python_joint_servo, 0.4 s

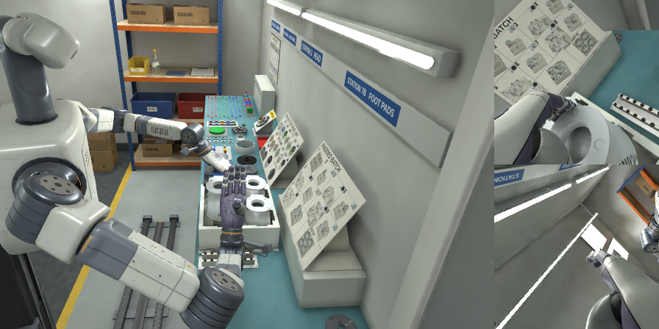R joints 58 30 -102 87 -119 -85 -1, 500 -51 445, -5 -7 100, 40 91 8, 96, tips 15 -37 106, 21 130 107, 4 131 108, -12 130 104, -30 123 86. L joints 45 62 -56 107 71 -50 -1, 535 242 244, 2 -5 -100, -77 64 -5, 96, tips 10 12 122, 22 -107 124, 4 -104 125, -12 -101 122, -28 -113 96. Torso joints 861. Base. Camera 204 -817 929, 34 82 -47, 93 -36 4
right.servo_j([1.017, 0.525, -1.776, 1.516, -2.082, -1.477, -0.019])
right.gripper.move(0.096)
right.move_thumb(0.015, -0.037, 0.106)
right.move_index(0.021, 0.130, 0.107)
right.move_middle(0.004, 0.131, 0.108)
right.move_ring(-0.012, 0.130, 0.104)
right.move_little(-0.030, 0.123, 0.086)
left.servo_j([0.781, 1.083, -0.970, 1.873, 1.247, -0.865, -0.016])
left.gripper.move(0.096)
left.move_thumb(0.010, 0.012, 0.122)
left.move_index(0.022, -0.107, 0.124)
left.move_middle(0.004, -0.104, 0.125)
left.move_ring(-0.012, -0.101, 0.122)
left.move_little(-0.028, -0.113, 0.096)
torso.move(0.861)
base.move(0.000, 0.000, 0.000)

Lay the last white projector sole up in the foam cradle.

right.move_index(0.021, 0.131, 0.107)
right.move_middle(0.004, 0.130, 0.108)
right.move_little(-0.030, 0.125, 0.083)
left.servo_j([0.712, 1.048, -1.003, 1.812, 1.192, -0.774, -0.044])
left.gripper.move(0.088)
left.move_thumb(0.008, 0.003, 0.124)
left.move_index(0.022, -0.099, 0.127)
left.move_middle(0.004, -0.092, 0.126)
left.move_ring(-0.012, -0.094, 0.123)
left.move_little(-0.029, -0.114, 0.095)
